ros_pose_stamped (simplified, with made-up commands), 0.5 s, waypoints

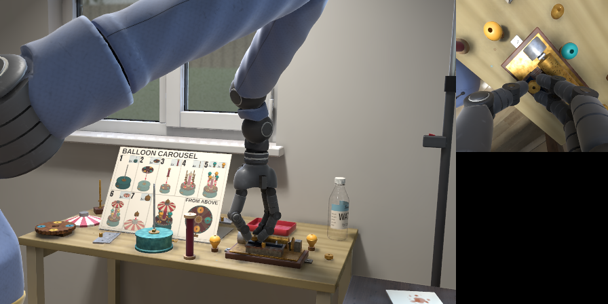R 757 -316 68, 0 1 -100, 75 -67 0, 10, tips 0 -17 176, 15 16 178, -15 14 178. Camera -418 -803 446, 89 43 -14, 43 -90 2
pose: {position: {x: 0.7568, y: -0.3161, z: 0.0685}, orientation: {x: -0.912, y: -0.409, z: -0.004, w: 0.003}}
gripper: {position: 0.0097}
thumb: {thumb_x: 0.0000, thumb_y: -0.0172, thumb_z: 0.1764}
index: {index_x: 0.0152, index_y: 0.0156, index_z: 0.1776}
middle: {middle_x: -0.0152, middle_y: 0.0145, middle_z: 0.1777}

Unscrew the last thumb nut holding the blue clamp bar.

pose: {position: {x: 0.7584, y: -0.3161, z: 0.0745}, orientation: {x: -0.982, y: -0.191, z: -0.004, w: 0.004}}
gripper: {position: 0.0201}
thumb: {thumb_x: 0.0000, thumb_y: -0.0217, thumb_z: 0.1767}
index: {index_x: 0.0152, index_y: 0.0206, index_z: 0.1779}
middle: {middle_x: -0.0152, middle_y: 0.0206, middle_z: 0.1780}
